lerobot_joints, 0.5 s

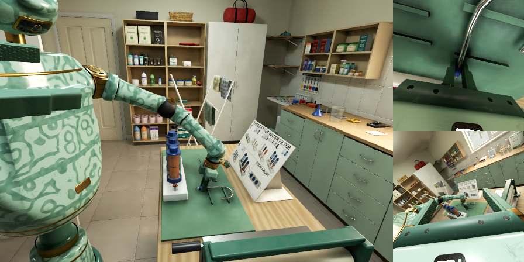R joints 16 61 26 130 -76 68 -18, 358 -246 588, 45 89 -7, 82 -44 -36, 110. L joints 66 39 -104 50 124 -80 -129, 445 386 28, -26 -6 -96, 34 -94 -3, 16. Torso joints 468. Base. Camera 578 -452 608, -19 93 -33, 98 21 2
{"right_j1.pos": 15.7, "right_j2.pos": 60.8, "right_j3.pos": 26.1, "right_j4.pos": 129.6, "right_j5.pos": -75.9, "right_j6.pos": 67.7, "right_j7.pos": -18.0, "right_grip.pos": 100, "left_j1.pos": 66.2, "left_j2.pos": 39.3, "left_j3.pos": -104.0, "left_j4.pos": 49.9, "left_j5.pos": 123.6, "left_j6.pos": -80.1, "left_j7.pos": -129.0, "left_grip.pos": 15, "t1.pos": 467.6, "forward.pos": 0.0, "left.pos": 0.0, "turn_left.pos": 0.0}

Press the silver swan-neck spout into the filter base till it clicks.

{"right_j1.pos": 15.6, "right_j2.pos": 60.8, "right_j3.pos": 26.2, "right_j4.pos": 129.6, "right_j5.pos": -75.9, "right_j6.pos": 67.8, "right_j7.pos": -18.0, "right_grip.pos": 100, "left_j1.pos": 70.5, "left_j2.pos": 44.9, "left_j3.pos": -105.5, "left_j4.pos": 63.5, "left_j5.pos": 118.0, "left_j6.pos": -77.9, "left_j7.pos": -120.4, "left_grip.pos": 0, "t1.pos": 467.6, "forward.pos": 0.0, "left.pos": 0.0, "turn_left.pos": 0.0}
